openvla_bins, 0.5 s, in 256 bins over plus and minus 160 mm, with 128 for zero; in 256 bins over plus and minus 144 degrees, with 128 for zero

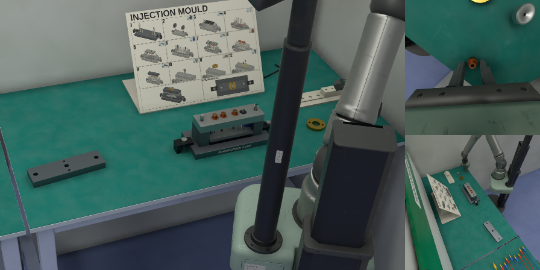R 460 -5 1945, -6 79 61, 29 -57 77, 30. Base. Camera 1173, 7 -79 -61

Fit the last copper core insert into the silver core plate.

128 118 120 128 128 128 0 128 128 128
